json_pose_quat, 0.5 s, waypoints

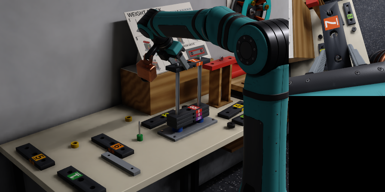R 640 -242 286, 4 -62 -79, -100 -7 0, 56. Camera -451 761 719, 74 -57 -35, -61 -79 -3
{"arm": {"position": [0.640, -0.242, 0.286], "rotation": [0.224, 0.690, -0.646, 0.239], "gripper": 0.056}}

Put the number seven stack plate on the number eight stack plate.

{"arm": {"position": [0.639, -0.247, 0.284], "rotation": [0.220, 0.691, -0.647, 0.235], "gripper": 0.046}}
